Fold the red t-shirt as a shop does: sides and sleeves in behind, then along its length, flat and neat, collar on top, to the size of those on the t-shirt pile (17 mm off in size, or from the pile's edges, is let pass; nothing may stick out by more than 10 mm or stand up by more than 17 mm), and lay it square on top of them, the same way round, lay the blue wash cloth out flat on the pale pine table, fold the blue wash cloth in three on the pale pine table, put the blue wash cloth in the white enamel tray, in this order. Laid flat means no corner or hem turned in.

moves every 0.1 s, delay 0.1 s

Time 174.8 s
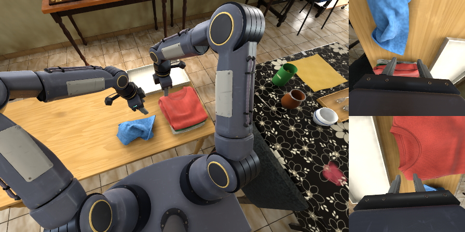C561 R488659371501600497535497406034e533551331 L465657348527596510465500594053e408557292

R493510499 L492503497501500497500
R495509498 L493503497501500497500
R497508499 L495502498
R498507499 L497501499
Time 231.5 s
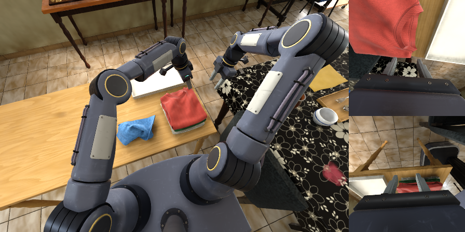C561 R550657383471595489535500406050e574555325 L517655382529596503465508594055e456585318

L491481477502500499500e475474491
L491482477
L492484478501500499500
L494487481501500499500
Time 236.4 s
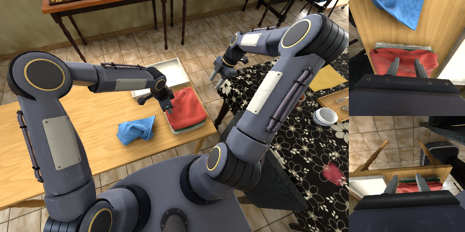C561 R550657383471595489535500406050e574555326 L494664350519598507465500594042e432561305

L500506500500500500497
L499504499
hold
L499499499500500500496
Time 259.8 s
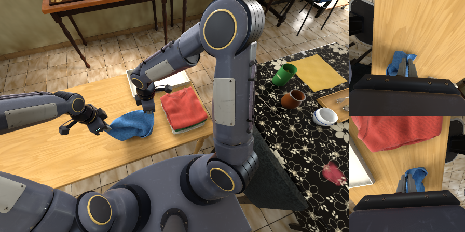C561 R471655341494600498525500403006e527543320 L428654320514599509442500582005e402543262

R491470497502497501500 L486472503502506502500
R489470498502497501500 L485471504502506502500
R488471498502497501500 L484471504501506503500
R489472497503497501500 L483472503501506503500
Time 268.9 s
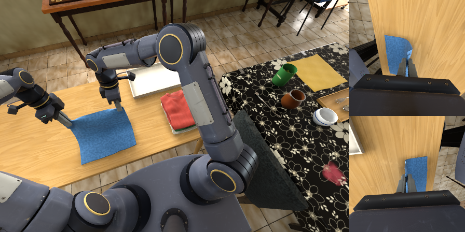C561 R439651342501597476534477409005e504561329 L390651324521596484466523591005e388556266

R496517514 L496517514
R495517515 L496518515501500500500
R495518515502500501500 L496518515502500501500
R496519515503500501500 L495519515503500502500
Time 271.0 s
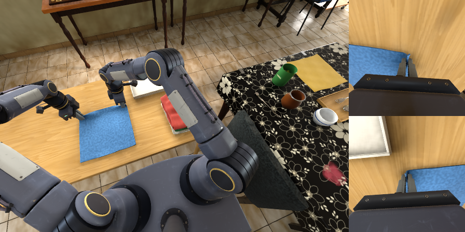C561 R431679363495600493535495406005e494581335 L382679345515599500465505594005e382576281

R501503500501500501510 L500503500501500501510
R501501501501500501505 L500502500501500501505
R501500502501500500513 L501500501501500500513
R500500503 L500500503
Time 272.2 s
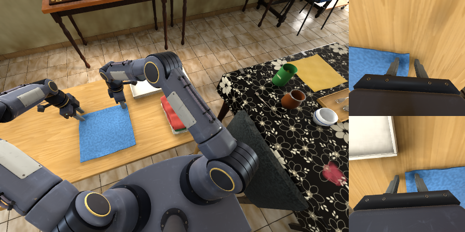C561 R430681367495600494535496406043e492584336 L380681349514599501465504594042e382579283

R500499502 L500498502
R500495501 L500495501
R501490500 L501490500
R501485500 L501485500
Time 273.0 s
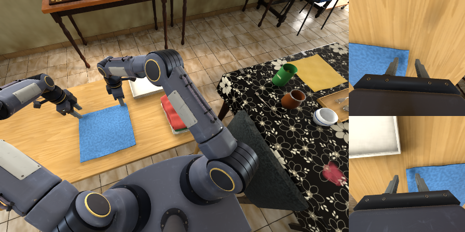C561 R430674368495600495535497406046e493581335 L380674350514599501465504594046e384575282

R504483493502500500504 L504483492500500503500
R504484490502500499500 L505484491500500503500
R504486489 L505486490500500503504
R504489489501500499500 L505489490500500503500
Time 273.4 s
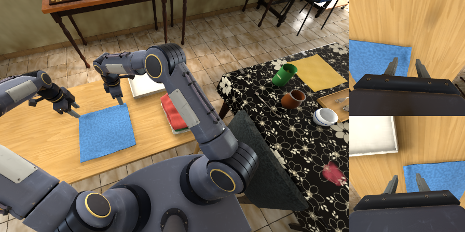C561 R431668366496600497535499406050e495575332 L381667347510600502465501594049e386569279

R504491491501500500500 L505490491
R503494494501500500500 L504494494500500501500
hold
hold
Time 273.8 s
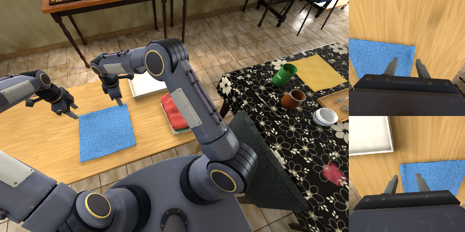C561 R432664362497600499535500406050e496570330 L382664344507600502465500594050e387564276

hold
hold
hold
L501498500
hold
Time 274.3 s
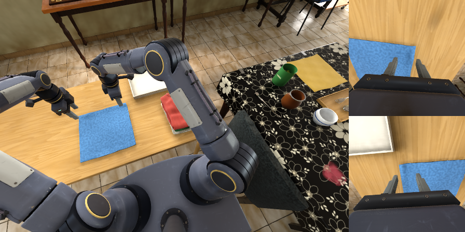C561 R432664362497600499535500406050e496570330 L382664344507600502465500594050e387564276

hold
hold
R502494495 L503494495
R503489491 L504488490
R504485487 L505484487
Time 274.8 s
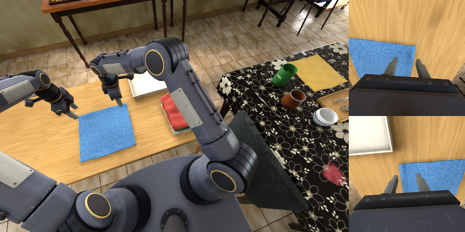C561 R432663361497600499535500406050e496569330 L383663343507600502465500594050e388563276

R505485485 L505485486500500501497
R505485484 L506485485
R505485483 L506485483
R505486482500500501500 L506486482
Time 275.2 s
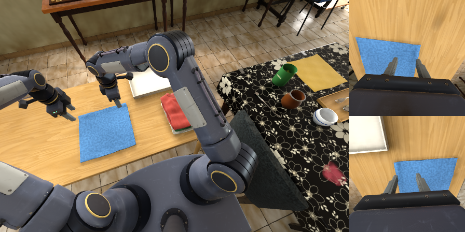C561 R433657355497600499535500406050e499563327 L385656337506600503465500594049e389557270

R506487481500500501497 L507487481
R507488479 L508488480
R507490478 L508490479
R507492476499500500500 L509492477499500501500
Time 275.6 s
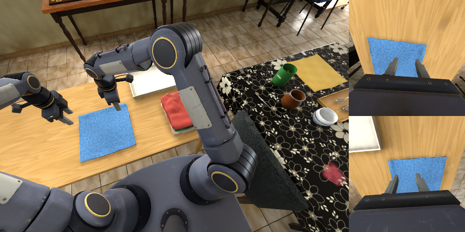C561 R435652347496600499535501406047e502556323 L387651329506600502465500594047e392551263

R508495476499500501500 L509495476499500501497
R509499474 L510499474
R510502471 L511502471501500500500
R511506467501500500497 L513506468
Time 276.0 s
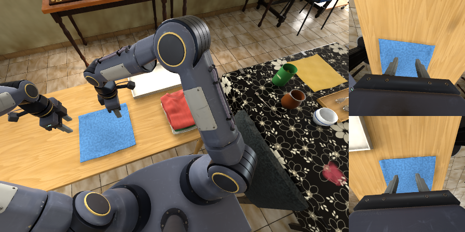C561 R438651337495600498535500406047e505551319 L391650319505600502465500594046e395546256

R513510464 L514509465
R514514462501500500500 L516514463501500501500
R514516463 L515516463
R513518465501500501500 L514518466
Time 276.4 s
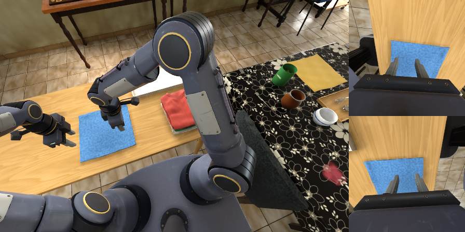C561 R443656323495600500535502406044e506546313 L396655305504600504465498594044e399542248

R511519467e490496484 L513519468500500500497
R510520472 L511520473501500500497
R508519480 L509518480501500500497
R506518487501500500500 L506517487e492507504
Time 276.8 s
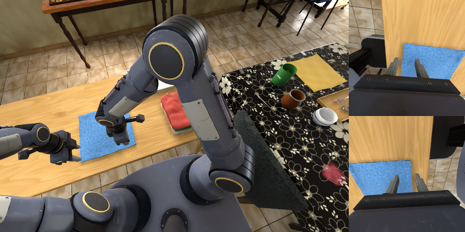C561 R447664310494600501535503406044e502545307 L401664293504600505465497594044e400541246

R503516493 L504516493e490508507
R501514497 L502515497
R502514499 L501514499
R502514500 L501513500
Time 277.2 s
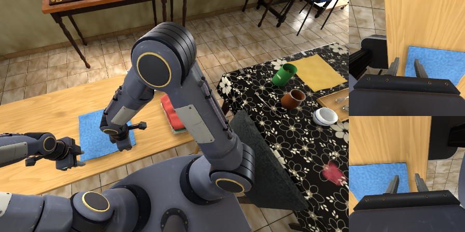C561 R448671308494600502535504406044e497547305 L402670291504600505465497594041e397543248

R501513499 L501512499
R501512499 L501512499
R501511499 L501511499
R501511500 L501510500
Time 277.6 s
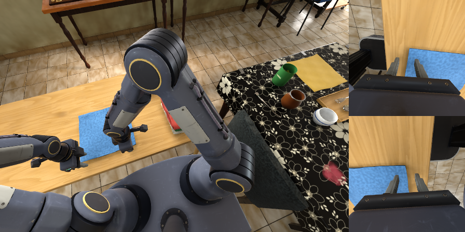C561 R448676308494600502534504406044e493550306 L402676290504600505465497594041e394546253

R500510500 L501509500
R501509499 L501509500
R501507499 L501507500
L501504499
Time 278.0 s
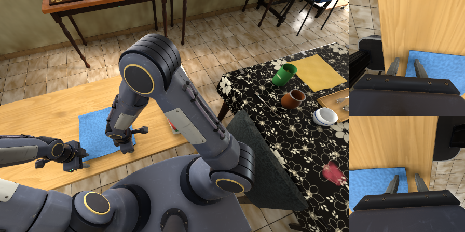C561 R448680308494600502535504406044e490553306 L402680291504600505465497594041e392549258

R501501500
hold
hold
R501500500500500500495 L501500500500500501497
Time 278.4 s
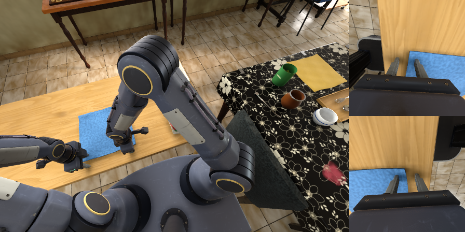C561 R448681308494600502535504406044e489554306 L402681291504600505465497594041e392550259

R501500501500500500491 L500500501
R500500502 L500500502500500500493
R500500503499500500487 L500500503500500500489
R500500502 L500500502
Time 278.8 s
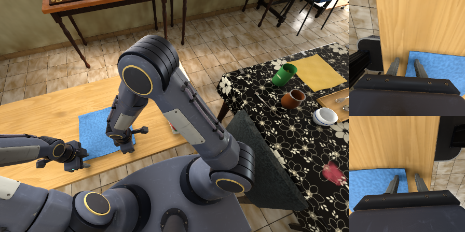C561 R448681308494600502535504406040e489554306 L402681291504600505465496594036e392550260

R501500502500500500494 L500500501500500500496
L500499501
R501500502500500500496 L500500501500500500496
R500500502 L500500502
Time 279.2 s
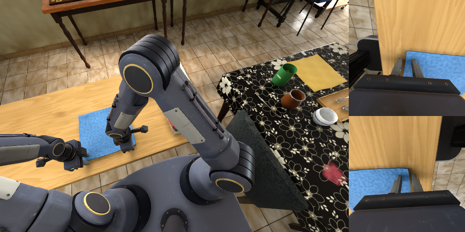C561 R448681309494600502535504406023e490554307 L401681292504600505465496594022e392550260

R500500502500500500496 L501500502500500500497
R500500502 L500499502
R500500502500500500495 L500500502500500500495
R500500502 L500500502
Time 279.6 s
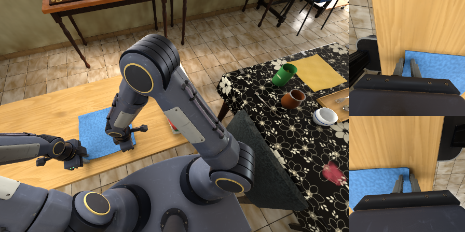C561 R447681310494600502535504406015e490554308 L401681293504600505465496594015e392550260

R501501502500500500495 L500500502500500500496
R501501502 L500500502
R501500502500500500497 L500500502500501500496
R501500503 L500499503
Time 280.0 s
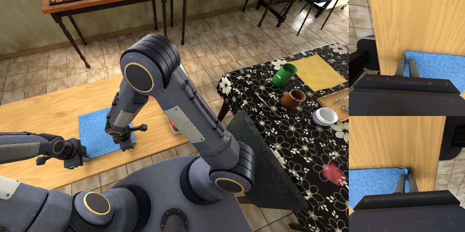C561 R447681311494600502535504406007e490554308 L401681294504600505465497594008e391550260

R501500503500500500503
L500500501
hold
R501500500500500500497
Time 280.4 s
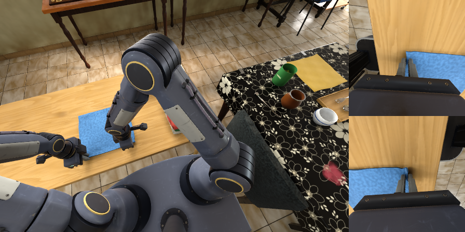C561 R447681312494600502535504406008e490555309 L400681295504600505466497594007e391551260

L501500500500499500497
hold
L501499500
hold
L501500499
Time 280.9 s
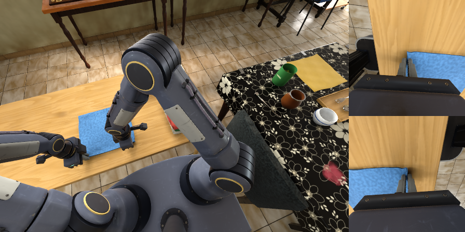C561 R446681312494600502535504406004e490555309 L400680295504600505465497594004e391551260

hold
L501500499500501501509
R502500500500500500509
L501500499500500500500
hold
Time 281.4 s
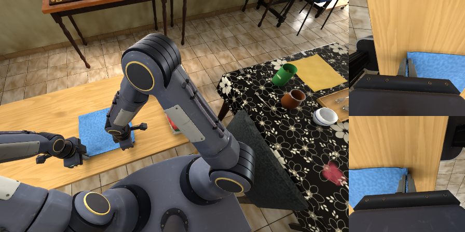C561 R447681312494600502535504406004e490554309 L400680295503600505466496594005e391550260

hold
hold
hold
R502495500498500499500 L500495500498500500500
R501490501497500499500 L500490501497500499500
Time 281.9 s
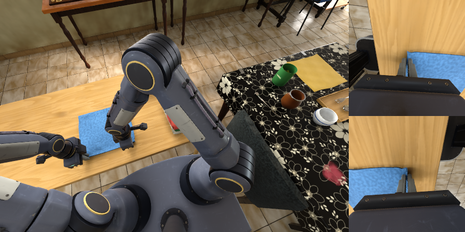C561 R447681312494600502535504406005e490554309 L401680295504600505465496594005e391551260

R501487503495501499500 L500487502496500499500
R501487503495501498500 L501486503495500498500
R500486503494500498500 L501486504494500498500
R499486503494499498500 L500486504494500498500
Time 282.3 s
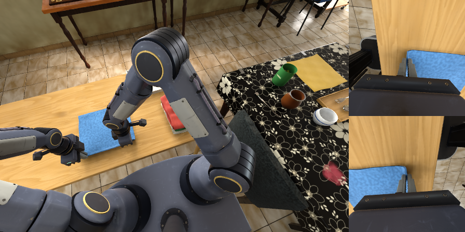C561 R447675313496600495534496406004e496554315 L400675296506600498465504594004e391549256

R500488504494500498500 L499487504494500498500
R500489504493500497500 L499488504493500497500
R499488506493500497500 L499488505492500497500
R498488507492500497500 L499488506492500497500
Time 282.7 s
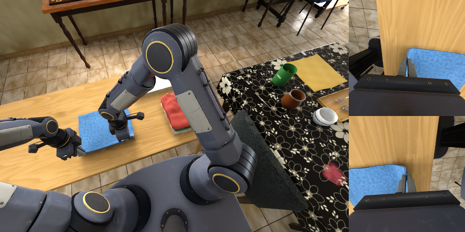C561 R446671314499599487534488407004e499555319 L400671297509599491466512593004e391549257

R498490507492500497500 L499489507493500498500
R498491507492500497500 L498491508493500498500
R498492508492500497500 L498492508492500497500
R498494509492500497500 L497494509491500497500
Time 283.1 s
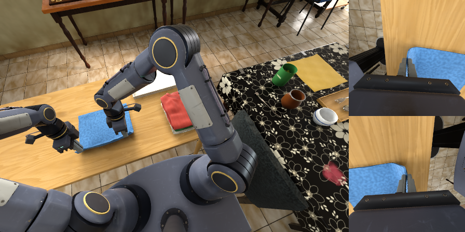C561 R445667317504597476534476409004e501558325 L399666300513597480466523591004e391551260

R498496509492500497500 L497495509491500497500
R497496510492500497500 L497496510492500497500
R497496511492500497500 L497496511492500497500
R497496512492500498500 L497496512492500497500
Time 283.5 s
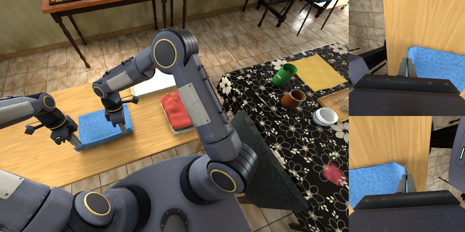C561 R443665321508593465532464413004e501564330 L397664304518593468468536587004e389556266

R497497512492500498500 L497497512492500497500
R496498513492500497500 L496498512492500497500
R496501513492500497500 L496500513492500498500
R496504514492500497500 L496503514492500498500
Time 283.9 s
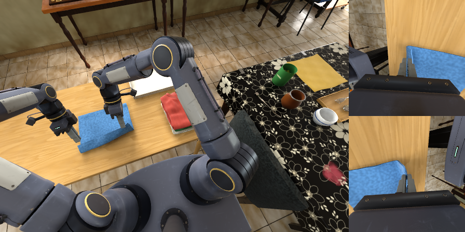C561 R441664327512587453530451418004e498574335 L395663310522587456470549582003e387564276

R496506514493500497500 L496506514493500498500
R496508514493500497500 L496508514493500497500
R497509512494500498500 L496509512494500498500
R497511511495500499500 L497510511495500498500
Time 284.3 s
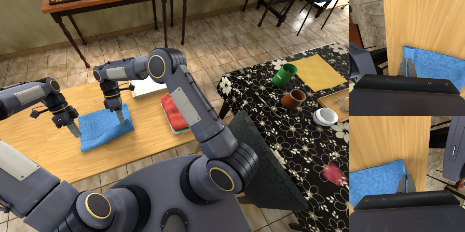C561 R439666333515582445528443423004e495583337 L393666315525582448472557577003e386571283

R498511508496500499500 L498511509496500499500
R498512507497500499500 L499512507497500499500
R498511506498500499500 L499512506498500499500
R499510505498500499500 L499510504498500500500
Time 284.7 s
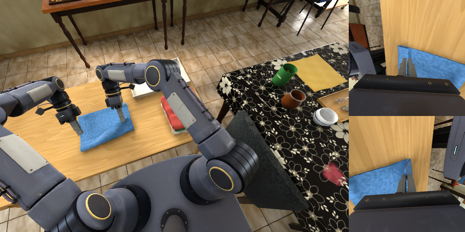C561 R438671337517578439527437427004e491593338 L392670320527578443473563573003e387580289

R500507502 L500506502
hold
hold
hold
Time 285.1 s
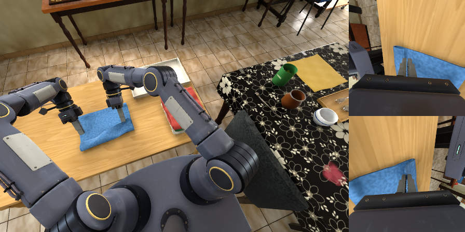C561 R437674338518576438527435428004e489599337 L391674321527576441473564572003e387583292

hold
L501497498503500501506
L502495496506500502510
L503493494508500503500
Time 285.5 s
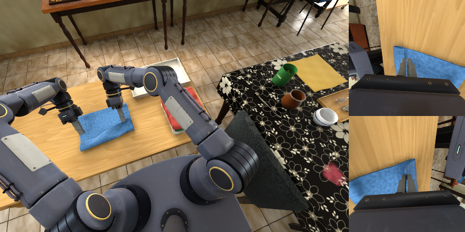C561 R437674338518576438527436428004e489599337 L391673320526579445472561574003e386580289

L503493494510500503517
L503493494511500504500
L503493493512500504511e497477477
L504494493512500505500e498478476
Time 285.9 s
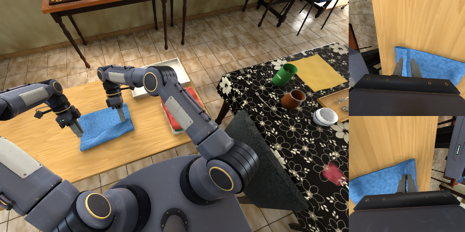C561 R437674338518576438527436428004e489599337 L392671318522587455470550581026e386573284

L504496493513500505505
L504498493513500505500
L503500492513500505503
L503501491513500505500
